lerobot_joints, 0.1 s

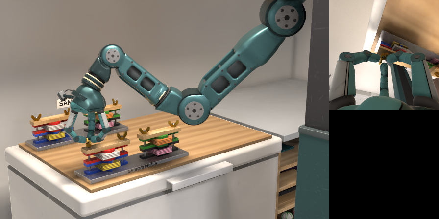R joints -48 37 93 18 -93 158, 404 411 119, 0 1 -100, -23 -97 -1, 15, tips 0 -19 137, 13 8 137, -12 7 136. Torso joints 672. Base. Camera -779 1239 618, 70 -66 -27, -69 -73 -1
{"j1.pos": -48.0, "j2.pos": 37.5, "j3.pos": 92.7, "j4.pos": 18.2, "j5.pos": -93.3, "j6.pos": 158.1, "grip.pos": 10, "thumb_x.pos": 0.0, "thumb_y.pos": -19.2, "thumb_z.pos": 136.7, "index_x.pos": 13.3, "index_y.pos": 7.7, "index_z.pos": 136.9, "middle_x.pos": -11.6, "middle_y.pos": 6.7, "middle_z.pos": 135.9, "t1.pos": 672.2, "forward.pos": 0.0, "left.pos": 0.0, "turn_left.pos": 0.0}

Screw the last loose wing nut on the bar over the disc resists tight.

{"j1.pos": -45.8, "j2.pos": 39.8, "j3.pos": 89.8, "j4.pos": 27.9, "j5.pos": -98.4, "j6.pos": 145.9, "grip.pos": 27, "thumb_x.pos": 0.0, "thumb_y.pos": -31.2, "thumb_z.pos": 137.7, "index_x.pos": 25.4, "index_y.pos": 14.7, "index_z.pos": 136.9, "middle_x.pos": -24.6, "middle_y.pos": 14.7, "middle_z.pos": 136.9, "t1.pos": 672.2, "forward.pos": -0.1, "left.pos": 0.0, "turn_left.pos": 0.0}
